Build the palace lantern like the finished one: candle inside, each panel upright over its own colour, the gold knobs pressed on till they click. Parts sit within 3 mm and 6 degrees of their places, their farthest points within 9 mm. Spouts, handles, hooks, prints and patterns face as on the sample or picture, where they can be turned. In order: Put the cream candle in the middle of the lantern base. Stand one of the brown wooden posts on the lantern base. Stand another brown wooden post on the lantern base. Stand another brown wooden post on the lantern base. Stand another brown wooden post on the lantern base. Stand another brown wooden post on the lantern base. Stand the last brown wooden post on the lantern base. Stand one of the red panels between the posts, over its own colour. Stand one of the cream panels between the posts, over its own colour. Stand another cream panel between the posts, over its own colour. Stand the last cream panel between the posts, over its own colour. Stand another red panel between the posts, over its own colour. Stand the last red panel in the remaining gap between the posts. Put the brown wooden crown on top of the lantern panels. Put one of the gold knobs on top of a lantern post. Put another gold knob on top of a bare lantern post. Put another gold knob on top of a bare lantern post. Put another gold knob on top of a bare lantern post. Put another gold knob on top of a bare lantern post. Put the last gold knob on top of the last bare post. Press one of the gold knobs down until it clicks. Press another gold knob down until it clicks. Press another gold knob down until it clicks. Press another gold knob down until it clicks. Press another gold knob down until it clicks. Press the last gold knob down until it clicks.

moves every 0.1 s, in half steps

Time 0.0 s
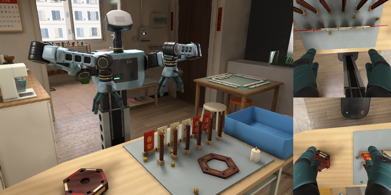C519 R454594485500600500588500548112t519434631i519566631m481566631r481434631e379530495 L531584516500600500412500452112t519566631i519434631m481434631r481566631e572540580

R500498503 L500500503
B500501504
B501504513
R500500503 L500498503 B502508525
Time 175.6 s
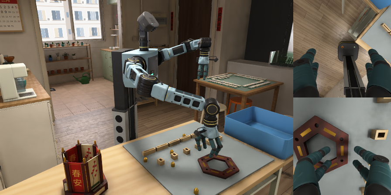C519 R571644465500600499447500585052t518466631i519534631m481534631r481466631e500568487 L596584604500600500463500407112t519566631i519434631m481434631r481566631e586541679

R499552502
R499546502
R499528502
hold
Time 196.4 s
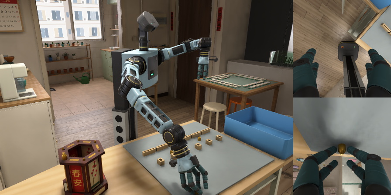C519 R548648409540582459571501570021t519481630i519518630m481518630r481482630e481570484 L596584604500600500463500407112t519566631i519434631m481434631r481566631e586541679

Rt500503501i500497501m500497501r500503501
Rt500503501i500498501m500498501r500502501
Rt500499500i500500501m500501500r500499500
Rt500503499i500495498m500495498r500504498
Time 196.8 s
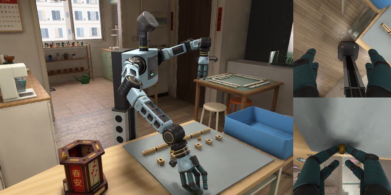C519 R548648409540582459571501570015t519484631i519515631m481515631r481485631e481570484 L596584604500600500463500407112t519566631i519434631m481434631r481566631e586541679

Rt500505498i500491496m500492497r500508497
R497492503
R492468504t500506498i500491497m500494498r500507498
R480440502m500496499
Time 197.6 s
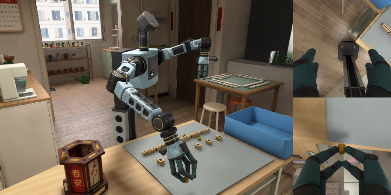C519 R535632408540582458571501570012t519485630i519514631m481507628r481493628e464562485 L596584604500600500463500407112t519566631i519434631m481434631r481566631e586541680

R349438496
R346444496e399490543 Le501500496
R346444496e409498546
R346446496e420502545
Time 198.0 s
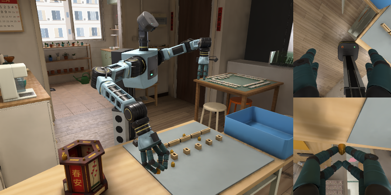C519 R508622407540582458571501570012t519485630i519514631m481507628r481493628e445559492 L596584604500600500463500407112t519566631i519434631m481434631r481566631e586541679

R345448495e432504547
R345446495
R345446495
R346446493
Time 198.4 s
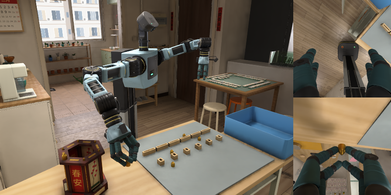C519 R481612406540582459571501570012t519485630i519514631m481507628r481493628e433560501 L596584604500600500463500407112t519566631i519434631m481434631r481566631e586541679

R346446493
R352446493e488502514
R370452495e497504503
R398462497
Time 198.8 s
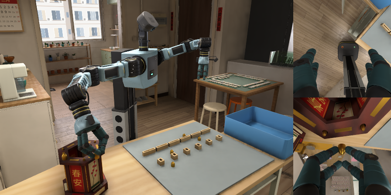C519 R455603404540582459571500570012t519485630i519514631m481507628r481493628e430560503 L596584604500600500463500407112t519566631i519434631m481434631r481566631e586541679

R438478500500502500500
R470490501
hold
hold
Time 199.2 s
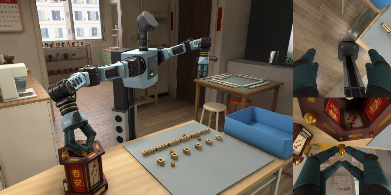C519 R447601404540582459572500570012t519485630i519514631m481507628r481493628e431560503 L596584604500600500463500407112t519566631i519434631m481434631r481566631e586541679

hold
R496506505
R495514506
R495518506
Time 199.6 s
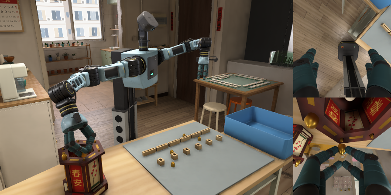C519 R447602404540582459572500570012t519485630i519514631m481507628r481493628e430560503 L596584604500600500463500407112t519566631i519434631m481434631r481566631e586541679

R495516506
R496514505
R497512503
R499510504
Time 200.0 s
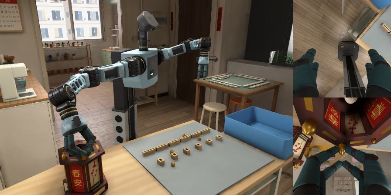C519 R446605404540582459572500570012t519485630i519514631m481507628r481493628e430561504 L596584604500600500463500407112t519566631i519434631m481434631r481566631e586541679

R499508504
hold
hold
hold
Rt500504499i500494498
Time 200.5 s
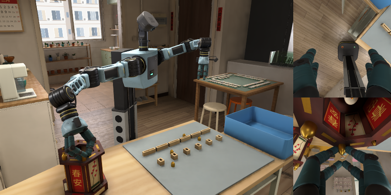C519 R446606404540582459572500570012t519485630i519514631m481507628r481493628e430561504 L596584604500600500463500407112t519566631i519434631m481434631r481566631e586541679

R499496502t500501500i500498500m500499500r500501500
Rt500499500i500501500m500501500r500499500
Rt500497500i500503500m500503500r500497500
Rt500495500i500505500m500505500r500495500
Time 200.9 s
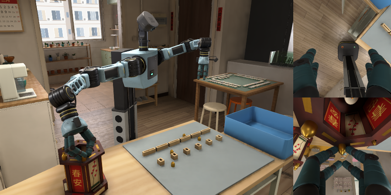C519 R446606404540582459572500570015t519484631i519515631m481508628r481492628e430561504 L596584604500600500463500407112t519566631i519434631m481434631r481566631e586541679

hold
Rt500498500m500508501r500493501
R502492504t500496500i500506500m500511502r500489502
R505468507500498500500t500496500m500511502r500489502
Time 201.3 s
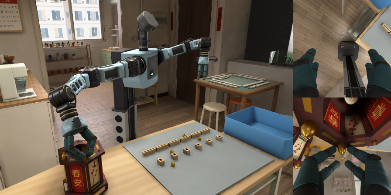C519 R446606404540582459572500570024t519480631i519520631m481515629r481485629e430561504 L596584604500600500463500407112t519566631i519434631m481434631r481566631e586541679

R515446513500496500500
R551456535502484501500m500505501r500495501
R591484556503474505500r500497501
R620520572505462507500e480504520
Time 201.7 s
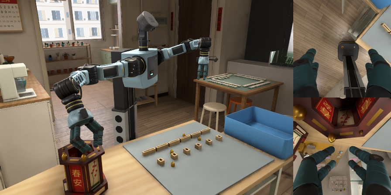C519 R454599409542583463566501575032t519476631i519524631m481523631r481477631e428558506 L596584604500600500463500407112t519566631i519434631m481434631r481566631e586541679

R629544577506456508500e488510511
R630556578506452508500m500501500e500514500 Le501504498
R630560578506450508500
R632562580506446508500
